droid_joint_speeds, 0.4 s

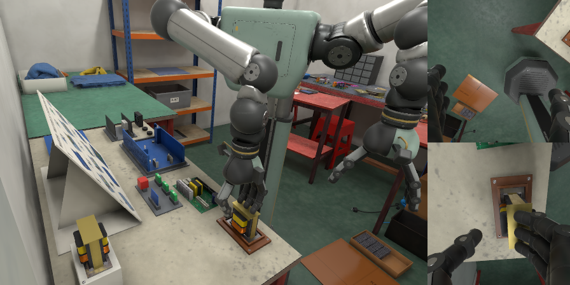R joints 99 -9 -112 73 -70 16 22, 512 104 93, -1 1 -100, -87 49 1, 41, tips 0 -31 145, 23 27 146, 0 28 146, -23 28 146. L joints -27 130 16 125 -56 20 -124, 423 365 190, 0 0 -100, 0 -100 0, 126, tips 0 76 145, 23 -74 147, 0 -74 147, -23 -74 147. Torso joints 728. Base. Camera 990 237 495, -83 -36 -43, -43 90 6

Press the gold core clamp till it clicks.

[-0.02, 0.00, -0.01, -0.01, 0.01, -0.01, 0.00, 0.67, 0.000, 0.000, 0.000, 0.000, 0.003, 0.000, 0.000, 0.000, 0.000, 0.000, 0.000, 0.000, -0.01, 0.00, 0.00, -0.01, 0.00, 0.01, -0.01, 0.00, 0.000, 0.000, 0.000, 0.000, 0.000, 0.000, 0.000, 0.000, 0.000, 0.000, 0.000, 0.000, -0.001, 0.000, 0.000, 0.000]
